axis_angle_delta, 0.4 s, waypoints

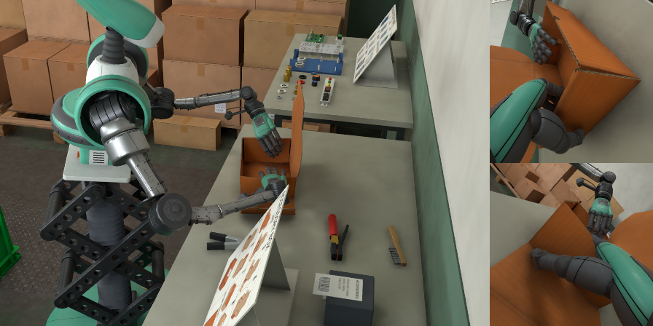R 498 -102 3, 15 41 -90, 0 91 41, 86, tips 86 45 95, 29 139 102, 4 153 102, -18 145 97, -43 123 84. L 558 144 40, 52 -12 -85, 18 98 -4, 32, tips 15 -23 124, 21 -71 126, 4 -70 126, -12 -71 122, -28 -73 109. Base. Camera 158 -1586 993, 15 86 -49, 99 -16 2

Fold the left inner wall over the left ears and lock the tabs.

right position: 0.0 -0.1 -0.7; rotation: -0.32 -0.92 0.24 0.9; gripper: 9.5; thumb: -0.1 -0.9 0.5; index: 0.0 0.0 0.0; middle: 0.0 0.0 0.0; ring: 0.0 0.0 0.0; little: 0.0 0.0 0.0
left position: 0.3 0.3 -0.1; rotation: -0.97 0.25 0.00 4.4; gripper: 2.4; thumb: 0.0 -0.4 0.1; index: 0.0 0.2 0.0; middle: 0.0 0.6 0.0; ring: 0.0 0.6 0.0; little: 0.0 0.5 0.0
base: 0.0 0.0 0.0
